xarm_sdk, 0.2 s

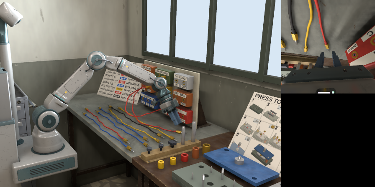R 676 -270 60, 22 -48 -85, 91 41 0, 26. Base. Camera -266 -1459 611, 50 83 -25, 86 -51 0
arm.set_servo_cartesian([676.1, -269.8, 60.1, -180.0, 32.0, 114.5])
arm.set_gripper_position(200)
base.move(0.0, 0.0, 0.0)

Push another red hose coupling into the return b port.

arm.set_servo_cartesian([675.3, -272.7, 46.9, -179.9, 32.0, 119.0])
base.move(0.1, 0.0, 0.0)
